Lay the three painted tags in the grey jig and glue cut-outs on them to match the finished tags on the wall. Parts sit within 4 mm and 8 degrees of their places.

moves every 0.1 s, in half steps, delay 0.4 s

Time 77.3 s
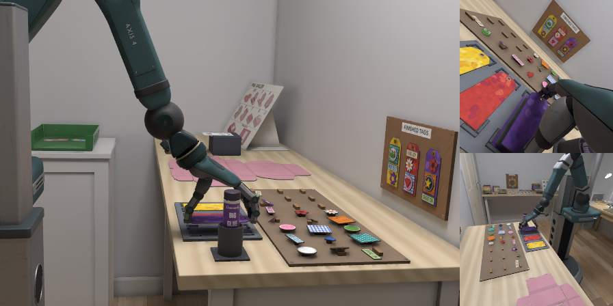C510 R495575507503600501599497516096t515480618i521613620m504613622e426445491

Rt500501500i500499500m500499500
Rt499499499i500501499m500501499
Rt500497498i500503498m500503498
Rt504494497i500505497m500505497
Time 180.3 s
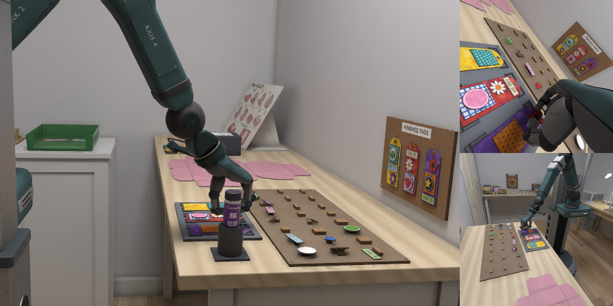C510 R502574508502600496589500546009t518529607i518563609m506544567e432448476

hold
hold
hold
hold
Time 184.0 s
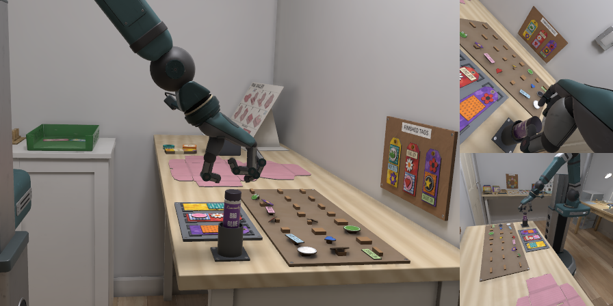C510 R500550479500600500598499520027t516518606i516576608m506543574e411436457

hold
hold
R503516499500502500500
R505530498
R503530497
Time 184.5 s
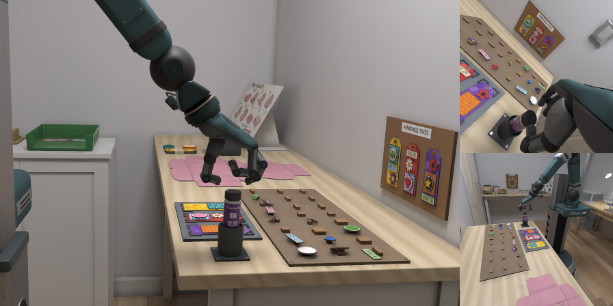C510 R500550477500600500598500518027t516518606i516576608m506543574e410436457

R501522498
R498514499
R500508500
hold
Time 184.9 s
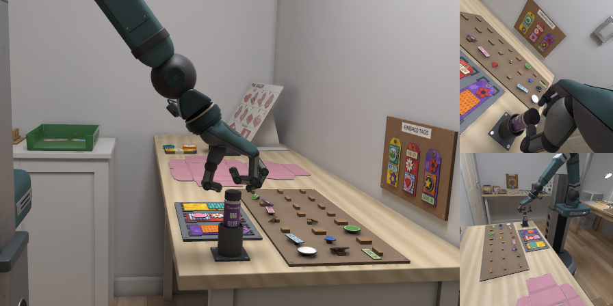C510 R501554476500600500598500517027t516518606i516576608m506543574e413436457

R500502500
Rt501505500i501494500
Rt501507501i500498500
Rt500503500i500496499m500500499
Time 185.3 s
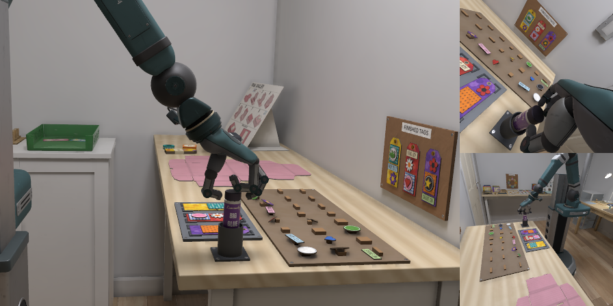C510 R501557476500600500598500517027t516518606i516576608m506543574e416437457

Rt501507500i501495500m500500501
Rt501506500m500500501
Ri500495500
Rt500496499i500499499m500500499
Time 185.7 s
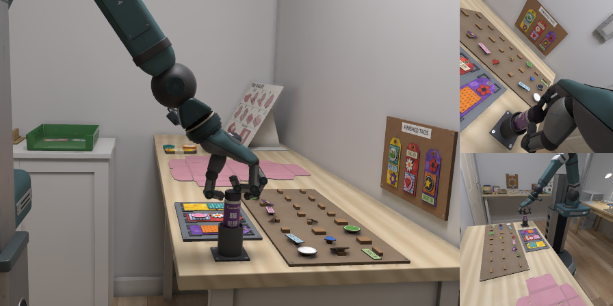C510 R501557476500600500598500517020t517523607i517573608m506543574e416437457

Rt500499498i501496498m500500498
Rt500503497i501494497m500500497
Rt500506498i501493498m500500497
Rt500507498i501492498m500500497
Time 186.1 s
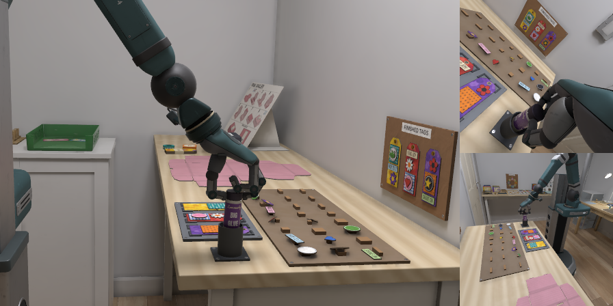C510 R501557476500600500598500517014t517527607i517568608m506543575e416437457

Rt500508498m500500497
Rm500500497
Rt501508497i502491497m500500497
Rm500500497
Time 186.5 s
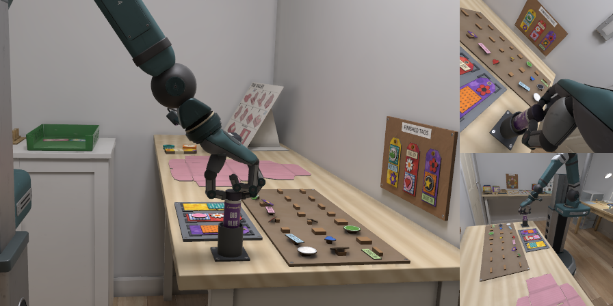C510 R501557476500600500598500517014t517526606i518566607m506543571e416437457

R500498500
R500484500m500500497
R500466500
R500444500t500507497i500492497m500501498
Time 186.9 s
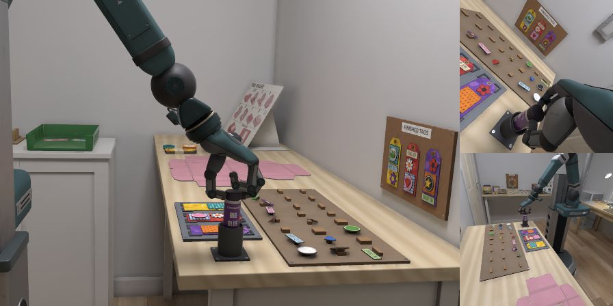C510 R501557476500600500598500517013t517526607i518566608m506544568e416437457

R497432503m500501498
R491440514500496500500i501493497
R484458526500492500500t500506498m500501499
R472482547500488500500
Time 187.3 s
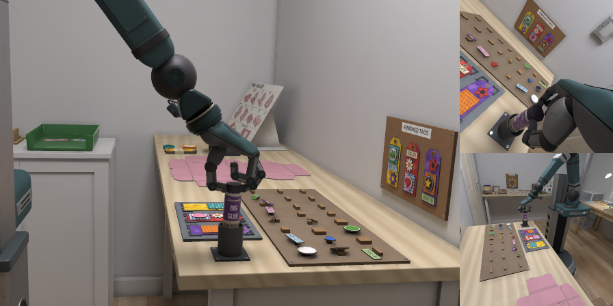C510 R501552476500600500598500517013t517527607i518566608m506544564e413436457

R460504566500482500500
R456524577500478500500t501505497
R456538577500478500500
R458544572502480501500
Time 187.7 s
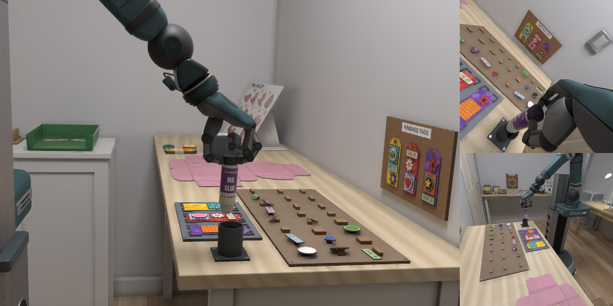C510 R499540480500600500598500521014t517527607i518566608m506545563e403434456

R460544566502482501500t500505498
R468536552502486501500
R478524536500490500500
R488512521
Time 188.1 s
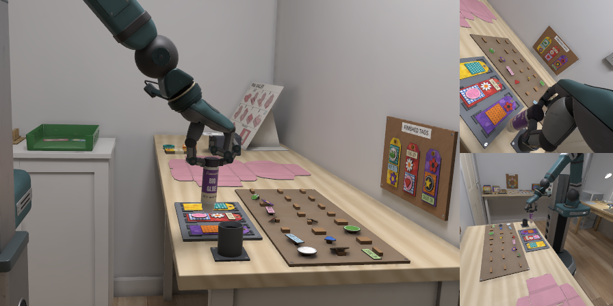C510 R489546495500600499593500536014t518527607i518566608m506545563e402434458

hold
R499500504502500501500
hold
R500502500
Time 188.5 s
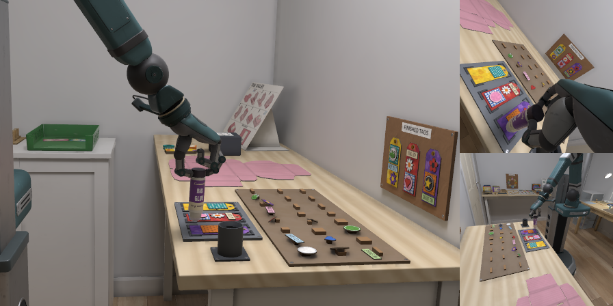C510 R484553504500600500589500545014t518527607i518566608m506545563e406435461

R504512500
R508520497499502502500
R507522498
R503516499
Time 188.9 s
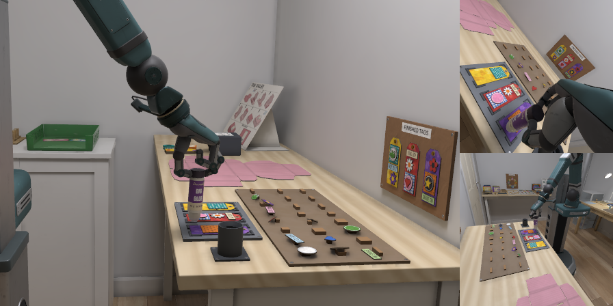C510 R483553505500600500589500545014t518527607i518566608m506545563e406435462

R500500500
R499482502
R498478516501496498500
R495480535501492498500
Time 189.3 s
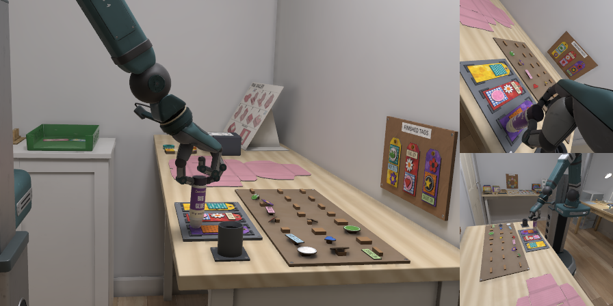C510 R485557505499600500590501544014t518527607i518566608m506545563e410436463

R493490564500484500500
R490496588500480500500
R488500605500478500500
R486500612500476500500
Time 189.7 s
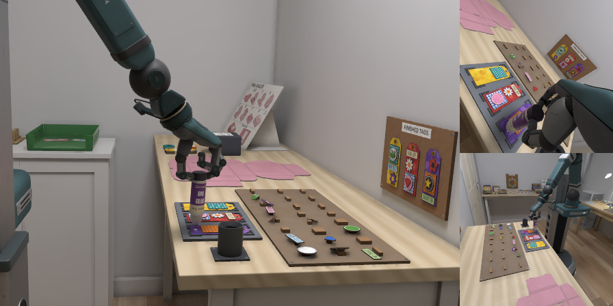C510 R484554507500600500589500546014t518527607i518566608m506545563e409436463

R484500610500478500500
R485500601502482501500
R488510577502488501500
R491520548502492501500
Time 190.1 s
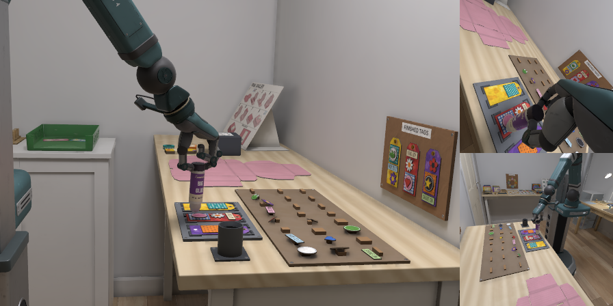C510 R482554526500600500581500559014t518527607i518566608m506545563e411437468

R495522524
R496514509
R497498503
R499484502
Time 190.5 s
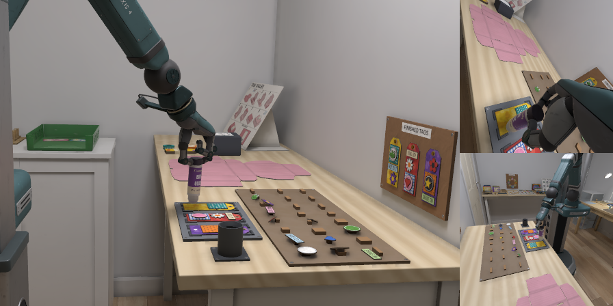C510 R480555544500600500573500568014t518527607i518566608m506545563e415441477

R513478505
R526482510500502500500
R529500513
R525516512
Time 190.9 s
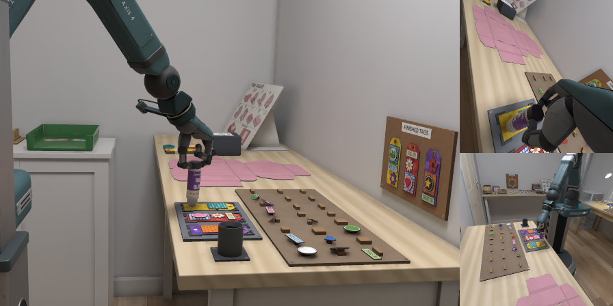C510 R480557546500600500572500569014t518527607i518566608m506545563e416442480

R515520506
R506516502
R500500500
R500482500
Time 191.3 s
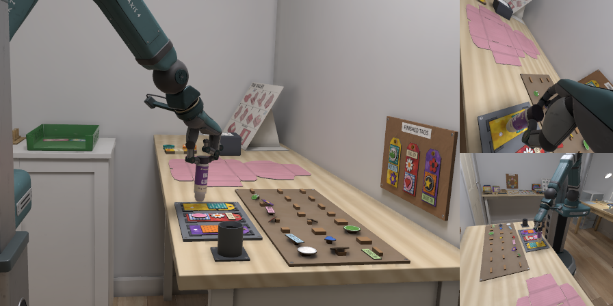C510 R485555548500600500573500568014t518527607i518566608m506545563e418443480

R501474498500500500500
R501476498
R500486500
hold
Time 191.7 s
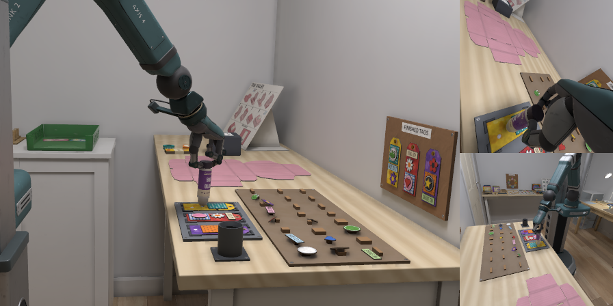C510 R486557549500600500573500568014t518527607i518566608m506545563e420445482

Rt499505498
hold
R500498496
R503494480500504500500
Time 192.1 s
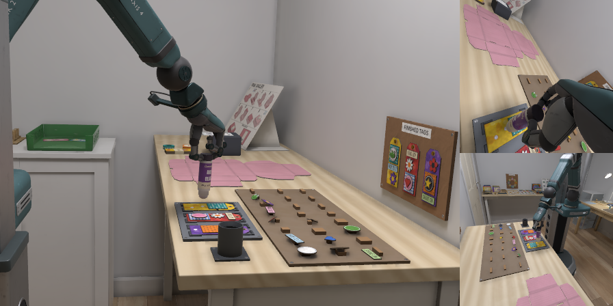C510 R486553549500600500573500568014t518527607i518566608m506545563e418443481

R509490460500508500500
R515484433500514500500
R518482413500518500500
R521478399500520500500
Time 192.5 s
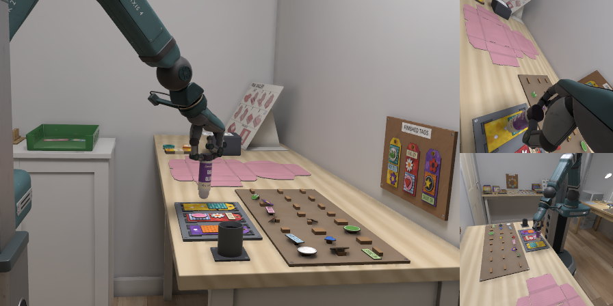C510 R486553548500600500573500568014t517527607i518566608m506545563e418443480

R523476393500522500500
R524476391498522499500
R525478390498524499500
R525478388500526500500
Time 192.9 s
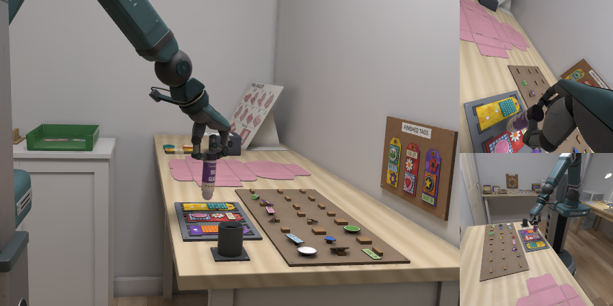C510 R489549533500600501581500559014t517527607i518566608m506545563e415440474

R525476388497526501500
R524478385497526501500
R525482388498526499500
R523490393498524499500
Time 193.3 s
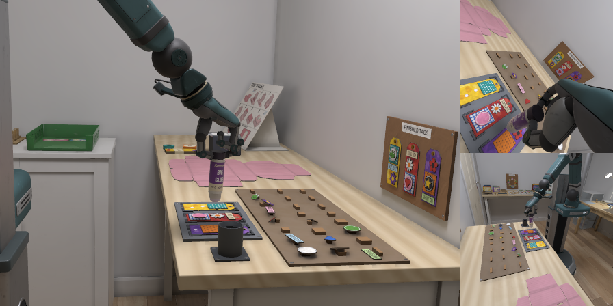C510 R494544510500600501590499544014t517527607i518566608m506545563e409436464

R521500405498522499500
R514524435498516499500
R509546465
R506556483
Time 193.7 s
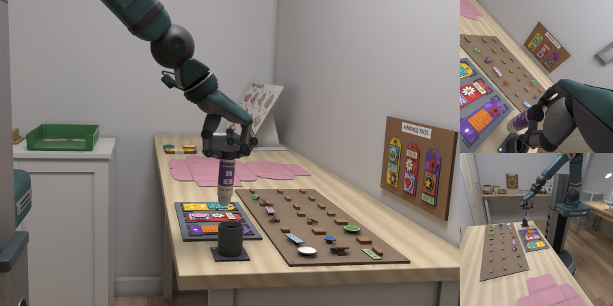C510 R499540487500600501597500526014t517527607i518566608m506545563e404434457

R501554492
R500544496500502500500
R501532498
R500520500
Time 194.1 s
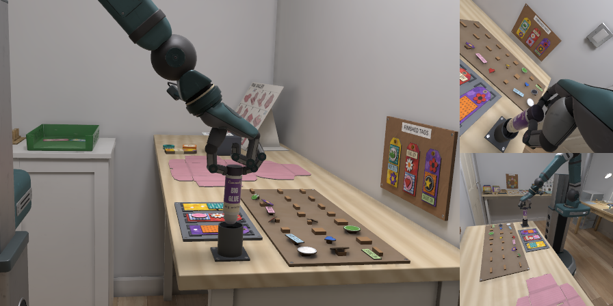C510 R501547476500600500599500517014t517527607i518566608m506545563e407435456

R500510500t500503499i501495498
Rt500501499i500498499
Rt500499500i500501500
Rt500497500i500503500
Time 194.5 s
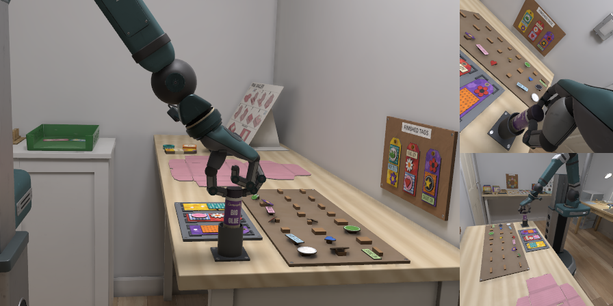C510 R501556476500600500599500516014t517527607i518566608m506545563e415437457

Rt499494501i499505500
Rt499492499i499510499m500499505
Rt499493500i499507500m500498507
Rt500497499m500498507
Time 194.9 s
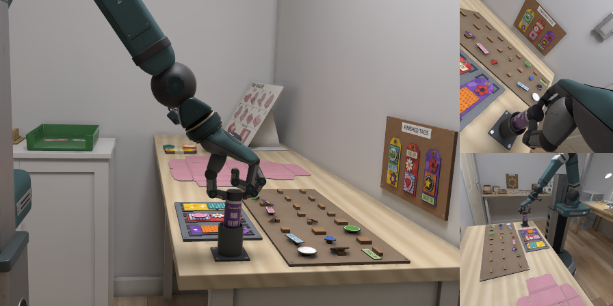C510 R501556475500600500599500516015t517526607i517567608m506545563e416437457

Rm500500506
Rm500500505
hold
hold
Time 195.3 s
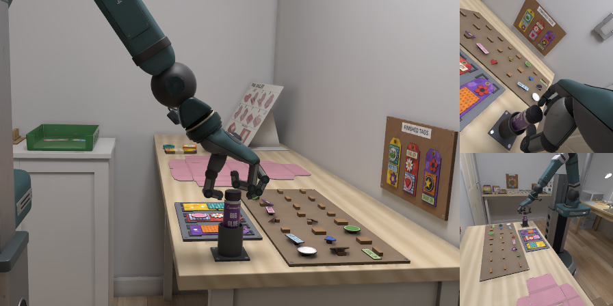C510 R501556475500600500599500516027t516518607i516576608m506544568e416437457

R500492500
R500482500t500501500i500499499
R504468500t500502500i500497499
R513460500t500501500i500499500
